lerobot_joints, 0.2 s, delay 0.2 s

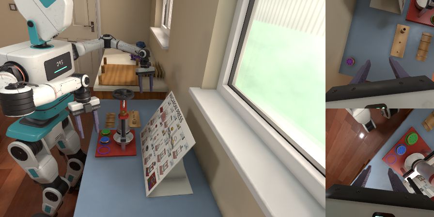R joints 101 40 -101 129 -93 86 -52, 358 -150 164, 13 -9 -99, 62 78 1, 64. L joints 104 73 -110 88 -77 72 -35, 492 430 156, 15 -19 -97, -74 -67 1, 70. Torso joints 374. Base. Camera 798 -891 786, -11 86 -49, 98 18 9
{"right_j1.pos": 101.0, "right_j2.pos": 39.7, "right_j3.pos": -101.2, "right_j4.pos": 129.2, "right_j5.pos": -93.5, "right_j6.pos": 86.4, "right_j7.pos": -52.4, "right_grip.pos": 50, "left_j1.pos": 104.2, "left_j2.pos": 72.7, "left_j3.pos": -110.2, "left_j4.pos": 87.8, "left_j5.pos": -76.8, "left_j6.pos": 72.4, "left_j7.pos": -35.3, "left_grip.pos": 55, "t1.pos": 374.2, "forward.pos": 0.0, "left.pos": 0.0, "turn_left.pos": 0.0}

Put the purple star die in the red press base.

{"right_j1.pos": 109.0, "right_j2.pos": 61.3, "right_j3.pos": -96.9, "right_j4.pos": 129.3, "right_j5.pos": -79.3, "right_j6.pos": 93.8, "right_j7.pos": -48.2, "right_grip.pos": 50, "left_j1.pos": 94.2, "left_j2.pos": 66.3, "left_j3.pos": -112.7, "left_j4.pos": 73.0, "left_j5.pos": -82.0, "left_j6.pos": 49.4, "left_j7.pos": -2.2, "left_grip.pos": 55, "t1.pos": 373.3, "forward.pos": -0.2, "left.pos": 0.1, "turn_left.pos": 0.0}
